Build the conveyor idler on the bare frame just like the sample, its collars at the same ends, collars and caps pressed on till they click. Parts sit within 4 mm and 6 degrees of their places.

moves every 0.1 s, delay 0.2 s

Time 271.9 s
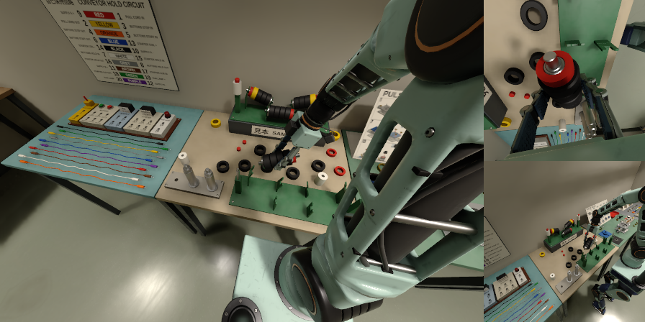C554 R534624342464593501499501400057e537503277

R518516451501508514500
R509515453501508513500
R502513461501506509500
R498509470501503505500e509506510
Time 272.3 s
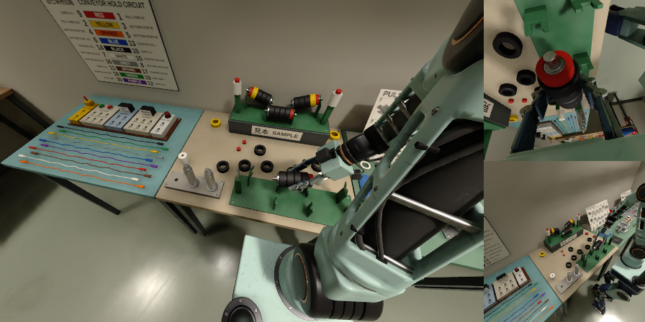C554 R547631323445583509486501401057e545504280

R497504484500500502500e503504507
Re501502503
hold
hold
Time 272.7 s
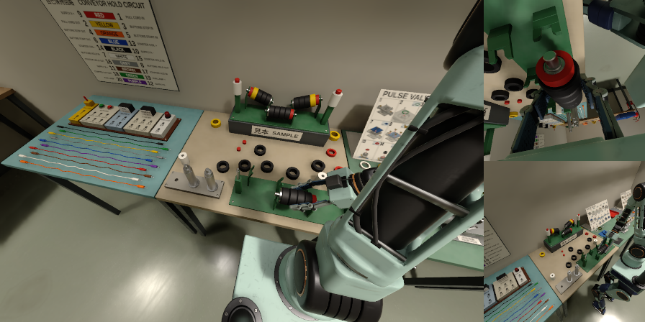C554 R547636310437577515479501402057e550506284

hold
R503507500
R505517500499500499500
R505520501
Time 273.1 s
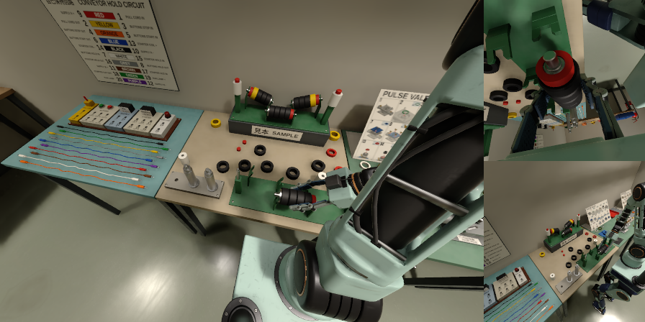C554 R547636310437577514480501402057e550506284

R503517501
R501513499
R500511499
R501509499
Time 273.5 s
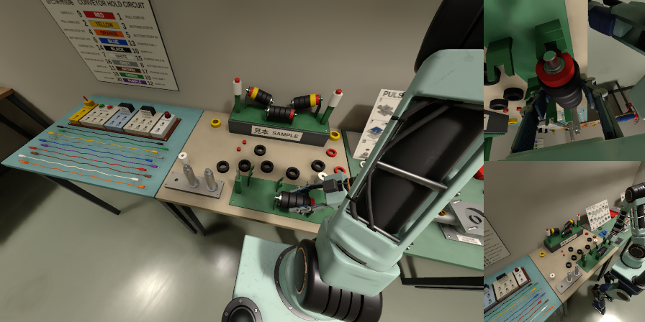C554 R548644310438577513480500402057e553511294

R501508500
hold
hold
hold
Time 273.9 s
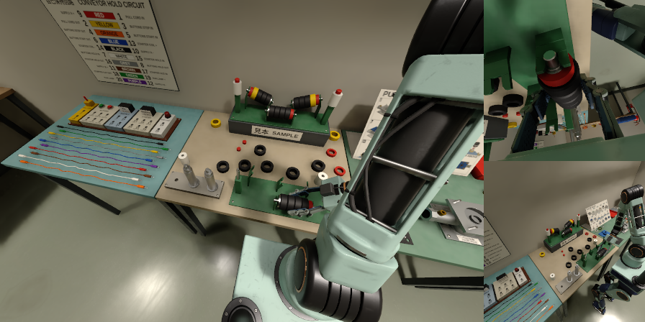C554 R548649310438577513480500402057e556515299

R500501499500500500518
hold
hold
hold
